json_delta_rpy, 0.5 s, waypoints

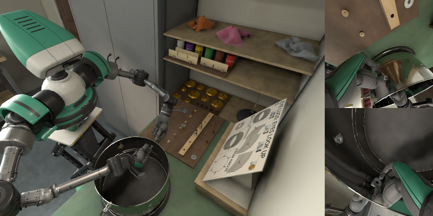R 452 -44 119, 19 98 -4, 0 -5 -100, 11, tips 17 28 106, 18 64 108, 6 44 66, -10 42 60, -22 40 54. L 465 14 117, -13 -99 -5, -1 -5 100, 0, tips 16 -40 124, 16 -55 125, 7 -45 63, -10 -43 56, -22 -42 51. Base. Camera 672 -485 833, -24 69 -68, 94 33 0

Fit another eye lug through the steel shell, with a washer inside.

{"right": {"position": {"x": 0.6, "y": 9.9, "z": -4.2}, "rotation": {"roll": -0.3, "pitch": 0.2, "yaw": -0.4}, "grip": 0.09, "thumb": {"thumb_x": -0.1, "thumb_y": 1.5, "thumb_z": -1.2}, "index": {"index_x": 0.4, "index_y": -3.0, "index_z": -1.3}, "middle": {"middle_x": 0.0, "middle_y": 0.3, "middle_z": -0.3}, "ring": {"ring_x": -0.1, "ring_y": -0.1, "ring_z": -0.8}, "little": {"little_x": 0.9, "little_y": 0.6, "little_z": 0.0}}, "left": {"position": {"x": -0.2, "y": 0.0, "z": 0.2}, "thumb": {"thumb_x": 2.3, "thumb_y": -11.9, "thumb_z": -4.1}, "index": {"index_x": 1.3, "index_y": 11.3, "index_z": -4.2}, "middle": {"middle_x": -0.1, "middle_y": 0.3, "middle_z": 0.5}, "ring": {"ring_x": -0.5, "ring_y": 0.6, "ring_z": 0.6}, "little": {"little_x": 0.4, "little_y": 0.0, "little_z": 0.0}}, "base": {"forward": -0.1, "left": 0.0, "turn_left": 0.0}}
